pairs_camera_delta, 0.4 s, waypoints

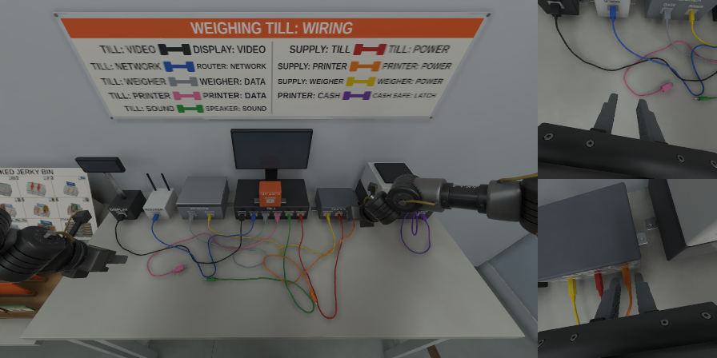R 322 144 785, -1 30 95, 100 0 1, 22. L -418 216 568, 9 39 92, 97 16 -16, 30. Base. Head 0 42. Camera 688, 0 -74 -67

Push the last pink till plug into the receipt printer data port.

R: position x=+27 y=+13 z=-90 rotation rx=-1.9 ry=-2.3 rz=-2.5 grip=+8 | L: position x=+44 y=+17 z=+29 rotation rx=+2.0 ry=+15.2 rz=+12.6 | base forward=+0 left=+0 turn_left=+0.0
